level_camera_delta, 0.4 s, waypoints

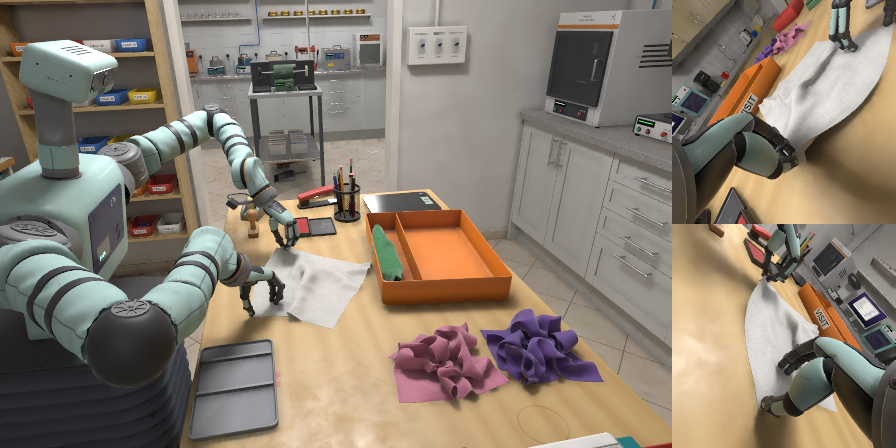R -167 524 758, 4 100 5, 71 -6 70, 42, tips 12 11 104, 18 66 105, 3 66 105. L -143 505 988, 1 100 -1, -90 1 43, 0, tips 13 -33 103, 17 -45 104, 3 -45 104. Base. Camera 1448, -1 41 91, 100 3 0

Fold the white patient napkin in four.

R506502505500500500485t501504501i500500500m500500500 L500500500t501493498i500505498m500501500 B500500500
